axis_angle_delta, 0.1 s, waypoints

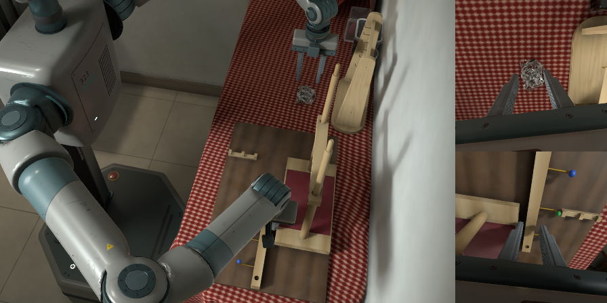R 585 -155 57, -1 25 -97, -100 -3 0, 33. L 627 382 71, 0 0 -100, 100 2 0, 51. Base. Camera 616 -713 1113, -13 58 -80, 97 22 0

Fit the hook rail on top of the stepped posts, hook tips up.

right position: 0.0 0.0 -2.8; rotation: 0.44 -0.90 0.01 0.3
left position: 0.0 0.0 0.0
base: 0.0 0.0 0.0
